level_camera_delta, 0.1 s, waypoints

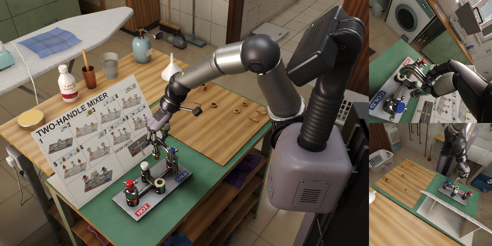R -84 788 789, 1 100 3, -80 2 -60, 12, tips 11 27 104, 19 51 105, 4 51 105, -8 36 47. Base. Camera 1000, -1 67 74, 100 1 0

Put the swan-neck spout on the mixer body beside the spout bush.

R517520434499478500489t503526488i499487495m501488494r500499501 B500500500
